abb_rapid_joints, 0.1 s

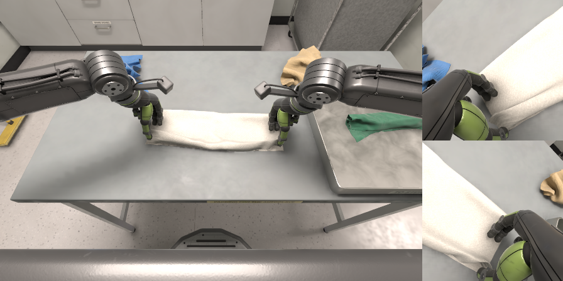R joints 86 53 -97 120 66 -76 72, 410 -184 852, -33 1 -94, 94 0 -33, 51, tips 15 14 124, 24 79 125, 6 80 125, -10 40 66, -21 39 59. L joints 79 50 -89 115 66 -76 62, 430 165 850, -34 -1 -94, -94 11 34, 52, tips 15 -14 125, 24 -80 125, 6 -81 125, -10 -40 66, -22 -39 59. Torso joints 373. Base. Head 0 58. Camera 91 0 1327, 53 0 -85, 0 -100 0
T_ROB_R: MoveAbsJ [86.1,53.2,-97.4,120.3,65.7,-75.6,71.5], vmax, fine, tool0;
T_ROB_R: g_MoveTo 50.6;
T_ROB_R: Set_thumb [14.6,13.9,124.1];
T_ROB_R: Set_index [23.6,79.1,125.3];
T_ROB_R: Set_middle [6.2,79.8,125.1];
T_ROB_R: Set_ring [-10.0,40.3,66.3];
T_ROB_R: Set_little [-21.2,39.2,59.5];
T_ROB_L: MoveAbsJ [79.1,49.9,-88.6,114.7,66.5,-75.9,61.8], vmax, fine, tool0;
T_ROB_L: g_MoveTo 51.9;
T_ROB_L: Set_thumb [15.0,-13.8,124.6];
T_ROB_L: Set_index [23.7,-80.1,124.8];
T_ROB_L: Set_middle [6.4,-81.4,125.4];
T_ROB_L: Set_ring [-10.3,-40.5,65.7];
T_ROB_L: Set_little [-21.6,-39.1,59.4];
Set_torso [372.8];
Set_base [0.0,0.0,0.0];
Set_head [0.0,58.0];

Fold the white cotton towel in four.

T_ROB_R: MoveAbsJ [86.8,53.3,-96.8,120.6,66.6,-76.3,71.3], vmax, fine, tool0;
T_ROB_R: g_MoveTo 50.5;
T_ROB_R: Set_thumb [14.6,14.0,124.2];
T_ROB_R: Set_index [23.5,78.6,125.2];
T_ROB_R: Set_middle [5.8,79.7,125.1];
T_ROB_R: Set_ring [-10.1,39.8,66.0];
T_ROB_R: Set_little [-20.9,39.3,59.6];
T_ROB_L: MoveAbsJ [79.8,50.0,-88.1,114.9,67.4,-76.7,61.7], vmax, fine, tool0;
T_ROB_L: g_MoveTo 50.9;
T_ROB_L: Set_thumb [15.5,-13.4,124.3];
T_ROB_L: Set_index [23.7,-79.1,125.8];
T_ROB_L: Set_middle [6.6,-79.4,125.4];
T_ROB_L: Set_ring [-10.5,-40.6,64.9];
T_ROB_L: Set_little [-21.0,-39.0,59.2];
